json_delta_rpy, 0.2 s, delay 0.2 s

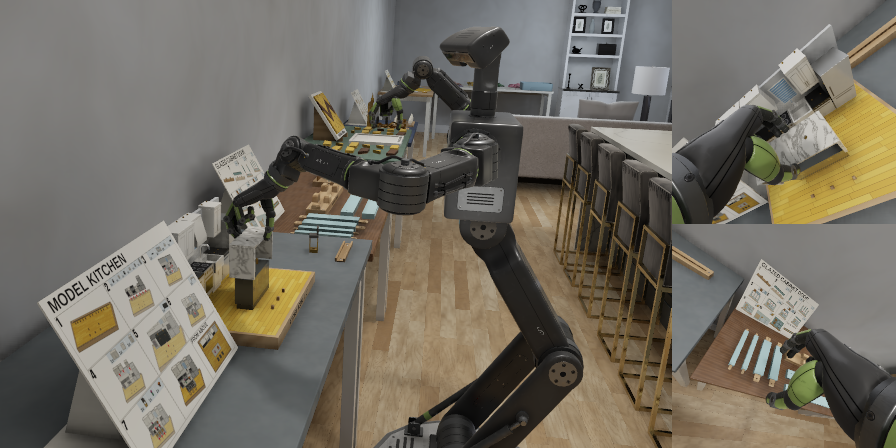R 301 -498 318, 1 -1 -100, 98 -17 1, 67, tips 15 5 125, 24 88 126, 6 88 125, -10 40 66, -22 39 59. L 531 314 159, 2 0 -100, -100 0 -2, 53, tips 15 -13 124, 23 -80 125, 6 -80 125, -10 -43 56, -22 -42 51. Base. Camera 131 1687 598, 14 -95 -28, -99 -16 4

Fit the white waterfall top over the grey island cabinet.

{"right": {"grip": 0.71}, "left": {"position": {"x": -0.2, "y": -0.9, "z": -15.6}, "grip": 0.39}}
